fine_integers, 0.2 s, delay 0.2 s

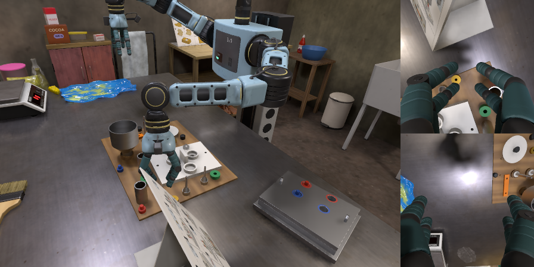R 526 -169 334, 0 0 -100, 0 100 0, 112, tips 19 -66 131, 19 66 131, -19 66 131, -19 -66 131. L 565 444 136, 8 28 -96, 95 -31 -1, 25, tips 18 20 131, 19 -21 131, -19 -20 131, -19 20 131. Base. Camera 695 910 578, -39 -75 -53, -90 44 4
52562,-16922,33441,-8,-31405,33,11170,1857,-6584,13116,1857,6568,13122,-1857,6568,13122,-1857,-6568,13122,56464,44448,13576,-23776,-17278,-3477,2477,1833,2024,13121,1857,-2073,13147,-1857,-1990,13122,-1857,1992,13119,0,0,0

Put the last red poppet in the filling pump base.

52588,-16977,33413,-8,-31398,3,11170,1857,-6583,13117,1857,6567,13123,-1857,6567,13123,-1857,-6567,13123,62284,42951,7721,-22687,-16085,-6031,2466,1834,2018,13124,1857,-2065,13152,-1857,-2024,13131,-1857,2025,13127,5,1,1
